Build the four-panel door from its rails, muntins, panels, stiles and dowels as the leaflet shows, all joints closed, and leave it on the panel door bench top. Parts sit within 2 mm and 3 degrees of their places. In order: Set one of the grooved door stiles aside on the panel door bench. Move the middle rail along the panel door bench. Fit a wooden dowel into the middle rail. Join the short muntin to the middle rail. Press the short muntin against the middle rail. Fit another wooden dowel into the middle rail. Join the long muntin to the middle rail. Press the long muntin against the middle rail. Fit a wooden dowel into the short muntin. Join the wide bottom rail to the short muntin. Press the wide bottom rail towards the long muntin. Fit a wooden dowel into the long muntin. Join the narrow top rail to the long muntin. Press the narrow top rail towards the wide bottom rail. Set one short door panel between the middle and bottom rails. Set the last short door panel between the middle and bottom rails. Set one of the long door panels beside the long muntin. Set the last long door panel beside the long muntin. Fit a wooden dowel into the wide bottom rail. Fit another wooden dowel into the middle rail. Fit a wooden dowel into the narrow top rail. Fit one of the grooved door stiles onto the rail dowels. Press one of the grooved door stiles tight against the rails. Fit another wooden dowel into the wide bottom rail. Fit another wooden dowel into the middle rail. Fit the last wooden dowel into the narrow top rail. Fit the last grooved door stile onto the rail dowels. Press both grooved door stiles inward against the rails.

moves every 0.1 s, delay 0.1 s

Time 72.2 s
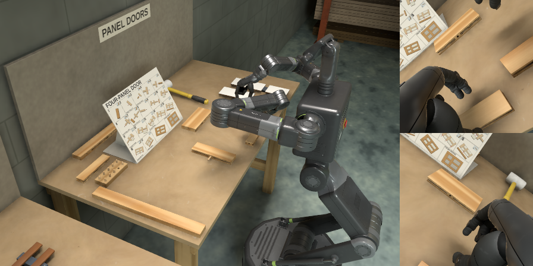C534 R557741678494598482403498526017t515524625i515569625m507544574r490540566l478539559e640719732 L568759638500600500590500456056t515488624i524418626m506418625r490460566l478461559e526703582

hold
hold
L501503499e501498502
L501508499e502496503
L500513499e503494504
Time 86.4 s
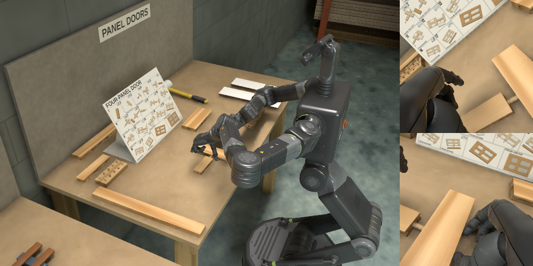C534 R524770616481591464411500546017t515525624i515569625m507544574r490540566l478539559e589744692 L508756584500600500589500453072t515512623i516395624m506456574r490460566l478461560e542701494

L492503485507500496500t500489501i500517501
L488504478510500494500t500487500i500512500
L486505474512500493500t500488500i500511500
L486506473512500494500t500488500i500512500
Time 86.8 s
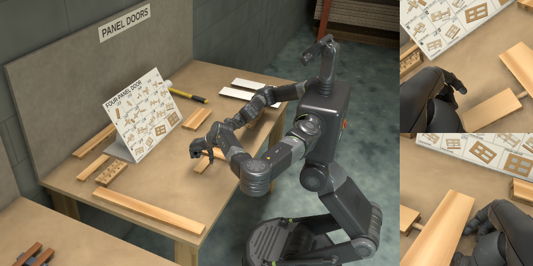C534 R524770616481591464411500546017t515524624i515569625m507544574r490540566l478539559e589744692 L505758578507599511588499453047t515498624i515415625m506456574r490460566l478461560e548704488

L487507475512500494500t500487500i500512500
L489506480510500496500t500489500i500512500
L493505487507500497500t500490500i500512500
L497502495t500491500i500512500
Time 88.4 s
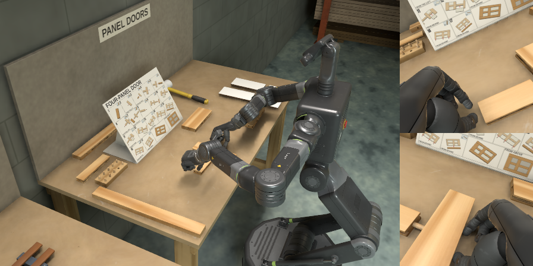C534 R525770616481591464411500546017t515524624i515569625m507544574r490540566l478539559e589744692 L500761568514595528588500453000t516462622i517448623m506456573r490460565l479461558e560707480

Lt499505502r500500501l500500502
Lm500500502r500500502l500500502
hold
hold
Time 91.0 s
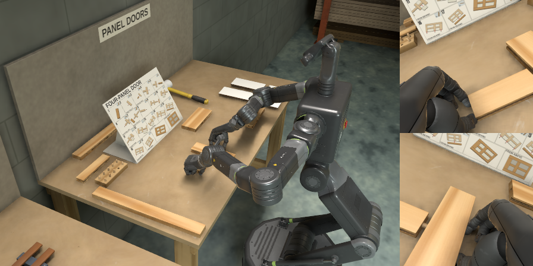C534 R523770613486596475413500549019t510525624i514572625m507544574r490540566l478539559e582740684 L502770572513596526589500455004t514467624i515439625m506456574r490460566l479461560e556708482

R493503480t508499501i502495500 L512501521
R494504481t510499501 Lt502500501
R499500501500500500500t512499501i503493500 L499500501500501500500
Rt514499501i503492500
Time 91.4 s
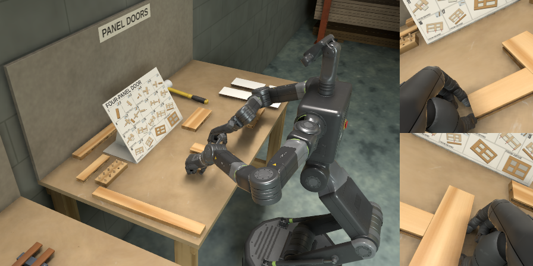C534 R522770613486596477414500551019t508525624i514574626m507544574r490540566l478539559e581740682 L503770573512596525590500457004t514466624i515438625m506456574r490460566l479461560e556708482

Rt513500500i502492499 Li501502500
Rt509501500i499499500 L503500504501501499500i500502500
Ri499502500 Lt503501500
R501499499499499501500t510502500i499503500 L503500502t503504500i500499500
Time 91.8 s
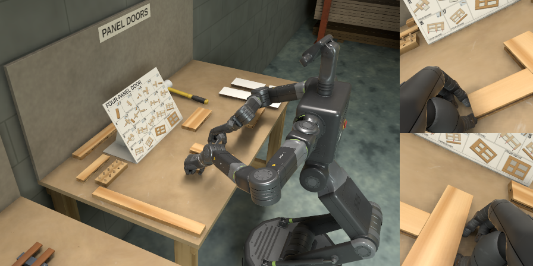C534 R522770613487597477414501551017t514523624i516566625m507544574r490540566l478539559e581740683 L501770572512596525590501456004t514466625i515439626m506456574r490460566l479461560e556708482

R503499500498498502500 L502498500501502499500t503509500i500494500
R506496502497497502500 L501495498502503498500t504510500i500493500
R507490504496497502500t508502500i500501500 L500489496502503498500t503509500i500493500
R507484505497498502500t504502500 L499483494502502499500t499502500i500497499
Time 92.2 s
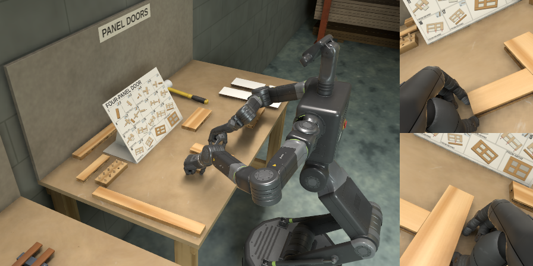C534 R523770614486596475413500549018t520523625i515568625m507544574r490540566l478539559e583741685 L501770571514595527589500455014t516473625i515433626m506456574r490460566l479461560e557708482

R506478505498499502500t501501500 L499477494t498499500
R505476504t494500500 L499476496500501500500t498497500i500501500
R503478504t492499500 L499478498
R502484503e496489501 L500484499i500502500
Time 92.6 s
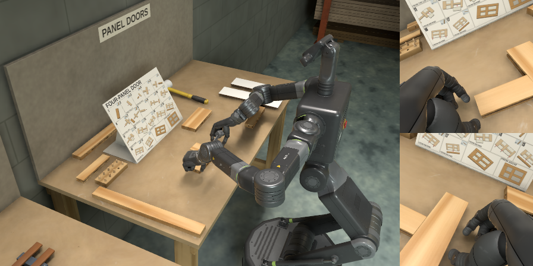C534 R525762615484595472412499547016t522525625i515569625m507544574r490540566l478539559e583739688 L501762569515595528588500453017t516475625i515431625m506456574r490460566l479461560e559707480

R501491502 L500491499
hold
Rt499500500
hold
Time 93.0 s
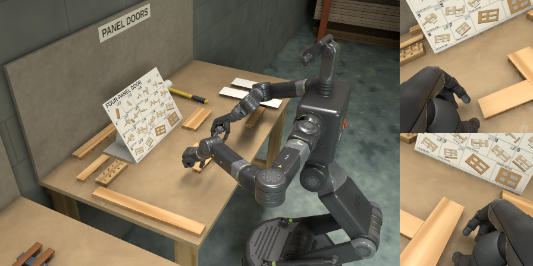C534 R525758616485595472412500547017t515524625i515569625m507544574r490540566l478539559e583736689 L500758569515595528588500453015t515474625i515432625m506456574r490460566l479461560e560707480

hold
Rt500498500i500503501
Rt500489502i499513502
Rt499476501i499523501
Rt500472499i500530498
Rt501474497i501524497
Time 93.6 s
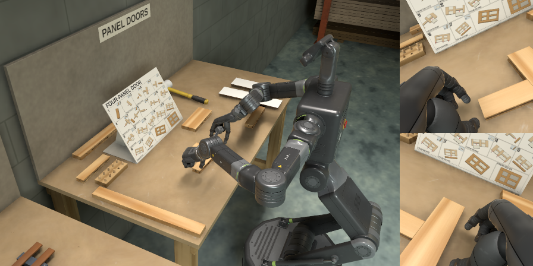C534 R525758616485595472412500547050t514504626i514592627m507544574r490540566l478539559e583736689 L500758569515595528588500453015t515474625i515432625m506456574r490460566l479461560e560707480

Rt501484497
Rt500492498
hold
L501498501
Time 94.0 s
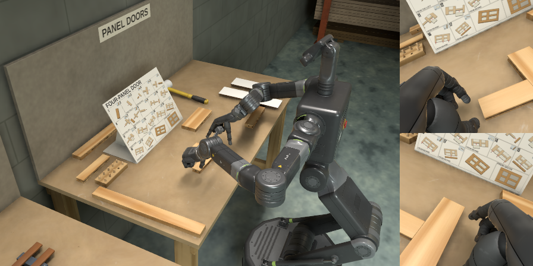C534 R525758616485595472412500547071t515488623i516604624m507544574r490540566l478539559e583736689 L500758569515595528588500453015t515474625i515432625m506456574r490460566l479461560e560707480

L504493505498502501500
L509486511496505503500
L516476520493509506500
L521469526491512508500
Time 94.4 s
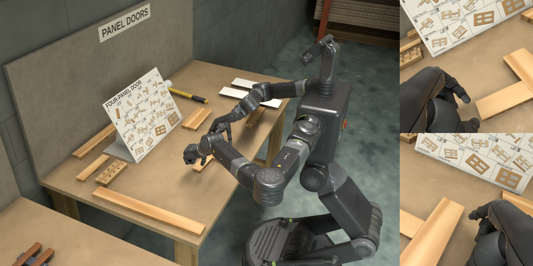C534 R525758616485595472412500547071t515488623i516604624m507544574r490540566l478539559e583736689 L502755571514596523586500449015t515474625i515432625m506456574r490460566l479461560e559707480

L523465529489513509500
L523465528489513509500
L521469525490512508500
L518475520492510506500e483485518
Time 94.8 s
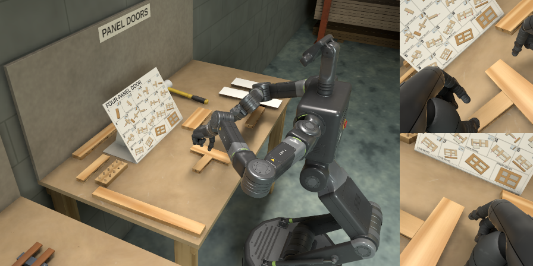C534 R525758616485595472412500547071t515488623i516604624m507544574r490540566l478539559e583736689 L512740583503600505574501432015t515474625i515432625m506456574r490460566l479461560e548702488

L511485512495506503500e490488511
L505493505
hold
hold
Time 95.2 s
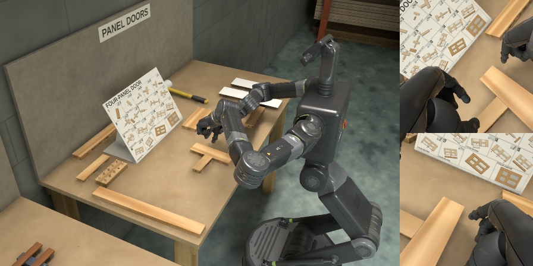C534 R525758616485595472412500547071t515488623i516604624m507544574r490540566l478539559e582736688 L514736586501600501570500429015t515474625i515432625m506456574r490460566l479461560e545699491

hold
hold
hold
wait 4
B501505505
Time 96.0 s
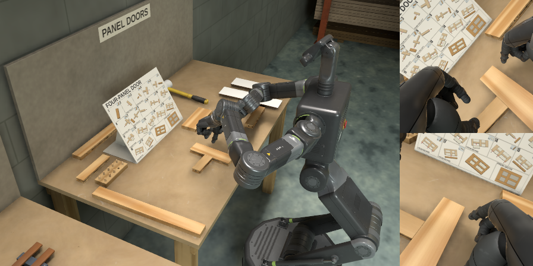C534 R525758616485595472412500547071t515488623i516604624m507544574r490540566l478539559e582736689 L514736586501600501570500429015t515474625i515432625m506456574r490460566l479461560e545699491

B503514515
B505525527
B507535537
B508543546
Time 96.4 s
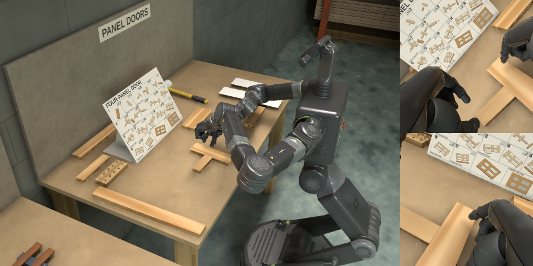C534 R521758606486595471409500542071t515488623i516604624m507544574r490540566l478539559e576736682 L511736575501600500574500432015t515474625i515432625m506456574r490460566l479461560e546699484

B509550554
B510556560
B510559562
B510560564
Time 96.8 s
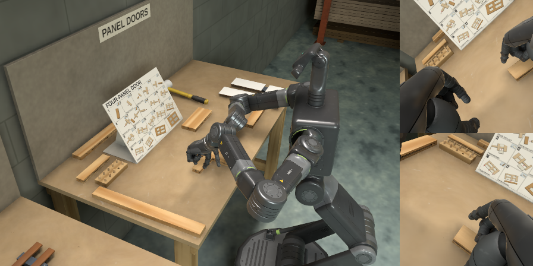C534 R507758564492595469403500525071t515488623i516604624m507544574r490540566l478539559e546736648 L503736532501600501585500447015t515474625i515432625m506456574r490460566l479461560e555699447

B510560565
B510558562
B509553557
L502498504 B509548551
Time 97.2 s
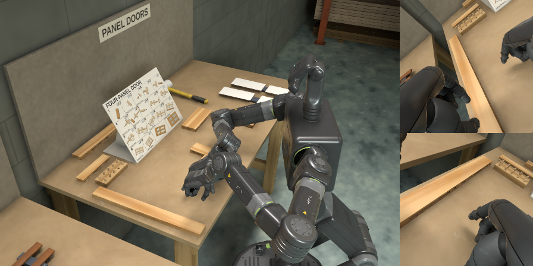C534 R502758527497595468400500510071t515488623i516604624m507544574r490540566l478539559e529736620 L503736494501600501592500461015t515474625i515432625m506456574r490460566l479461560e566699423

B508540543
B506531533
B504521523
B502510511
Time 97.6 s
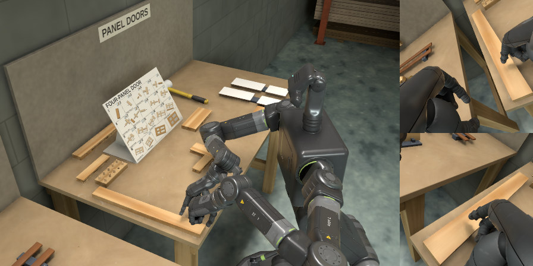C534 R502758498500595468400500498071t515488623i516604624m507544574r490540566l478539559e516736590 L507736466500600502596500472015t515474625i515432625m506456574r490460566l479461560e580698399

hold
hold
hold
hold
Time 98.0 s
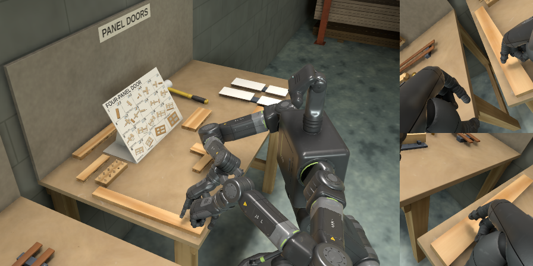C534 R502758498501595468400500497071t515488623i516604624m507544574r490540566l478539559e516736589 L507736466500600501596500472015t515474625i515432625m506456574r490460566l479461560e581698399

L501500497500500500500
hold
hold
hold
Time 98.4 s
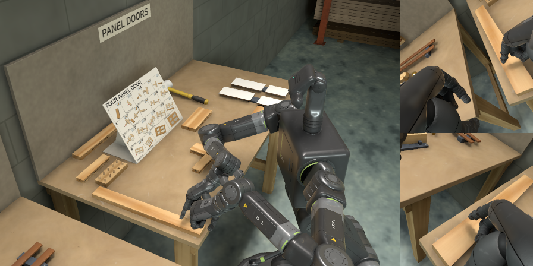C534 R502758497501595468400500497071t515488623i516604624m507544574r490540566l478539559e516736588 L507736465500600501596500473015t515474625i515432625m506456574r490460566l479461560e581699399

hold
hold
R501499500 L501499500
hold
hold
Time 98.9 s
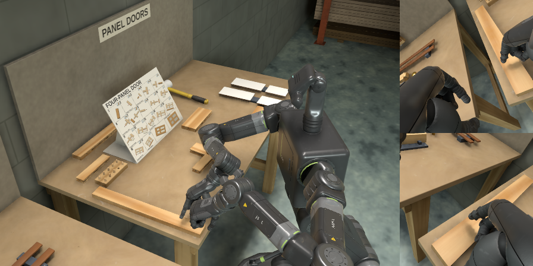C534 R502758497501595468400500497071t515488623i516604624m507544574r490540566l478539559e516736588 L507736465500600501596500472015t515474625i515432625m506456574r490460566l479461560e581699399

hold
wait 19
R493495509504500500500t500509501i499495501
R484491519508499501500t500515501i499490501
R473487529512499501500t500515499i500488500
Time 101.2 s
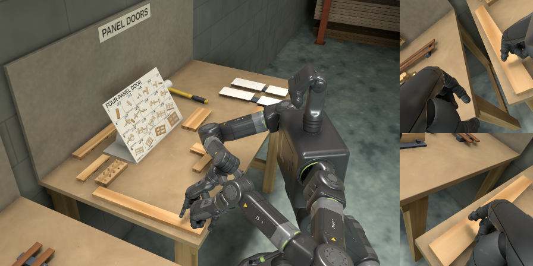C534 R499757500500596473400499497060t515496624i515598626m507544574r490540566l478539559e515734590 L507736465500600501596500472015t515474625i515432625m506456574r490460566l479461560e581699398

R467486536515499501500t500512494i500492499
R463487539517499501500t500511487i500492491
R462489540517499501500t501511485i501489484
R462492540518499501500t501510488i501489484e497476516
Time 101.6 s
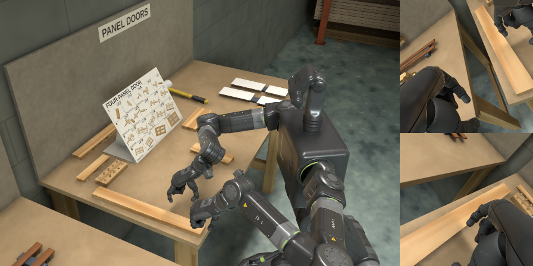C534 R486753513499600492400499495039t515511615i515585621m507544574r490540566l478539559e513727595 L507736465500600501596500472015t515474625i515432625m506456574r490460566l479461560e581699399

R462495541518499502500t501512494i501490490e498477514
R462497541518498502500t501510498i501490497e499481513
R463499541518498501500t501508499i501490499e499485510
R462499542518499501500t500500499i500499499e500486509
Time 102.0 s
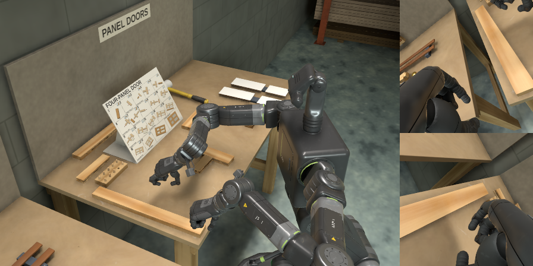C534 R470751531497598518400498492019t517524607i517571608m507544574r490540566l478539559e512718601 L507736465500600501596500473015t515474625i515432625m506456574r490460566l479461560e582699398

R462499541518499502500t500504498i501495497m500500498r500501498l501500498e500487505
R462499541518499502500t500498500i501496500m499500500r499500500l501500500e500488504
R462500541518499502500t500502501i500496501e500491502
R462501542518499502500t501502501m500500501r500500501e500493500
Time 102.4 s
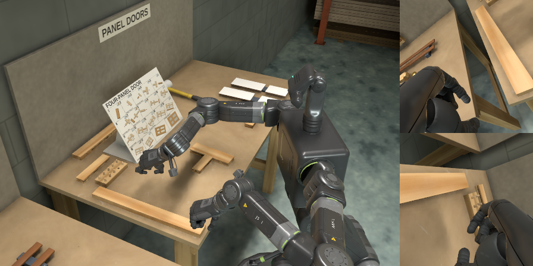C534 R451751550495589545400499490014t517525606i518565607m506544574r490540566l479539559e512712603 L507736465501600501596500473015t515474625i515432625m506456574r490460566l479461560e582699398

R462501541517498502500t500502499i500498499e500494499
R462504542518498502500t501508497i502491497m500500498r500500497l500500498e499497496
R462506542518498502500t500499500i500499500m500500501r500500499l500499500e499500494
R463507540518498502500t500504499i500497499m500500499r500500499l500500499e498502489
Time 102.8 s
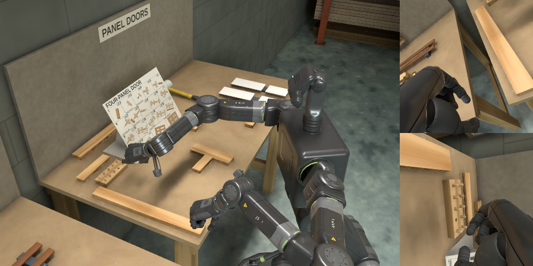C534 R437752565492577563401500488007t518531605i519561606m506544573r490540565l479539558e512710602 L507736465500600501596500472015t515474625i515432625m506456574r490460566l479461560e582699398

R464508539517498502500t500498502i499505502m500500501r500500502l500500501
R470512533514498502500t500499501m500500501r500500501l500500501
R477515526511499502500
R486516515507499502500
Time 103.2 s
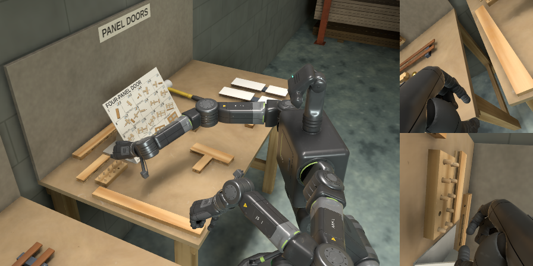C534 R422756582490560580401501487010t518529606i518565608m506544574r490540566l479539559e511713596 L507736465500600501596500472015t515474625i515432625m506456574r490460566l479461560e582699398

R494515506
R499509501
R501504501
hold
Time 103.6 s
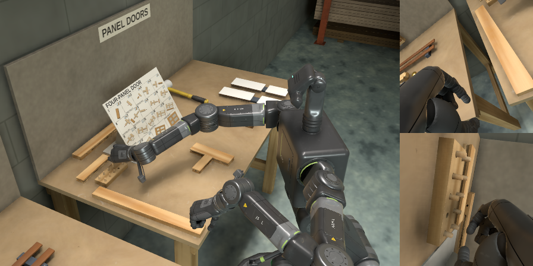C534 R420760583489557581401500486011t517529606i518565608m506544574r490540566l478539560e511716594 L507736465500600501596500472015t515474625i515432625m506456574r490460566l479461560e582699398

hold
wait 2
R502499500
hold
R501499500
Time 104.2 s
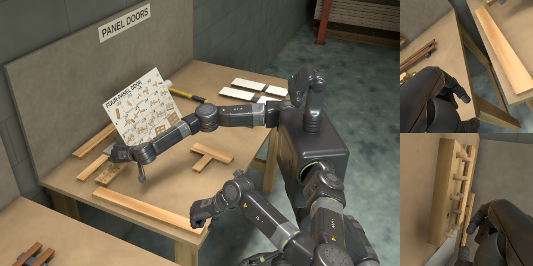C534 R420761583488558581401500486011t517529606i518565608m506544574r490540566l478539560e511716594 L507736465500600501596500472015t515474625i515432625m506456574r490460566l479461560e582699398

hold
hold
hold
R501501501
R501504501
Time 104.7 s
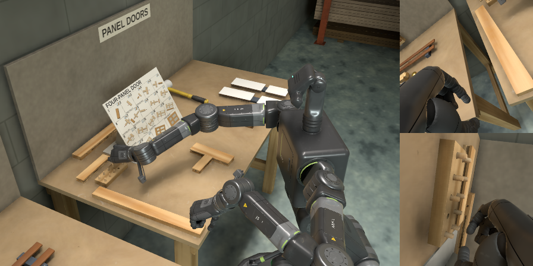C534 R420761583488558581401500486011t517529606i518565608m506544574r490540566l478539560e511716594 L507736465500600501596500472015t515474625i515432625m506456574r490460566l479461560e582699398

R501507501
R501509501
R501510501
R501510501
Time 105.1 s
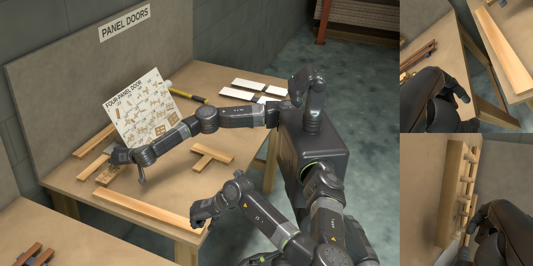C534 R420765583488558581401500486011t517529606i518565608m506544574r490540566l478539560e512718593 L507736465500600501596500472015t515474625i515432625m506456574r490460566l479461560e582699398

R501507501
R501505501
hold
hold
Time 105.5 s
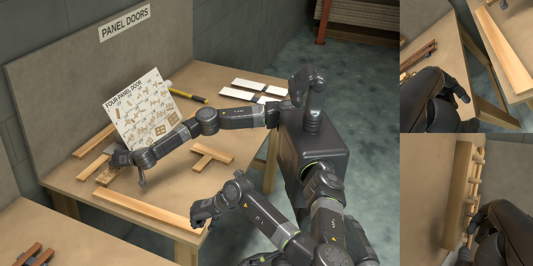C534 R420766583488558581401499486011t517529606i517565608m506544574r490540566l478539560e512719593 L508736465500600501596500472015t515474625i515432625m506456574r490460566l479461560e582699398

hold
R501503501t500505500i501495500
R501503501501500498500
Ri501495500
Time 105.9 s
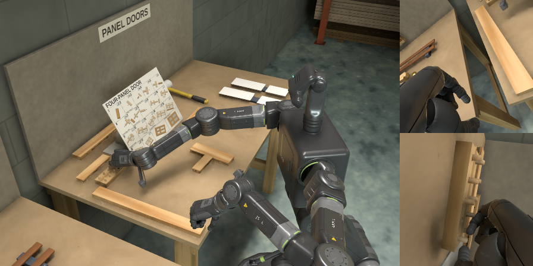C534 R420767583488558581401499486007t517531606i518563608m506544574r490540566l478539560e512719593 L507736465500600501596500472015t515474625i515432625m506456574r490460566l479461560e582699398

Ri501495500
Rt500501500i500495500
R501499502500500500500t500501500i500495500
Rt500503500i500495500
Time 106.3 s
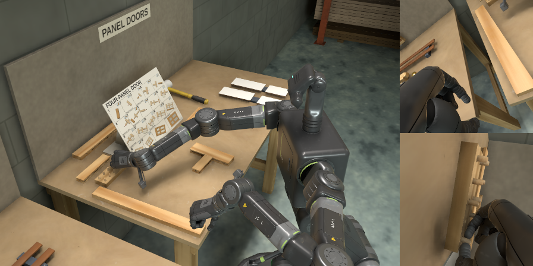C534 R420768583489557581401500486001t518534606i519556608m506544574r490540566l478539560e512720592 L507736465501600501596500472015t515474625i515432625m506456574r490460566l479461560e582699398

Rt500503500i500499500
Rt500500499i500499499
Rt501502498i501497498m500500498r500501498l500500498
R501497501i501496498m500500497r500500497l501500497
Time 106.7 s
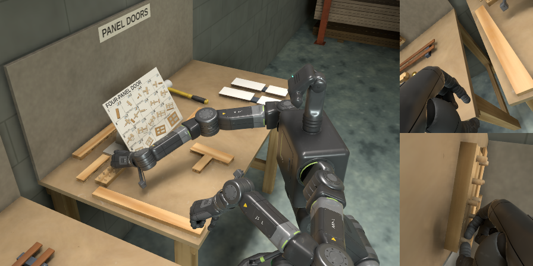C534 R420767583488557581401500486000t518535606i519555608m506544574r490540565l478539559e512720592 L507736465500600501596500472015t515474625i515432625m506456574r490460566l479461560e582699398

R501495501t500503498i501496498m500500497r500500497
R501491501t500503499m500500497r500500497l501501497
R501487501m500500497r500500497
R501483501t500503499i500496498m500500497r500500497l500500498
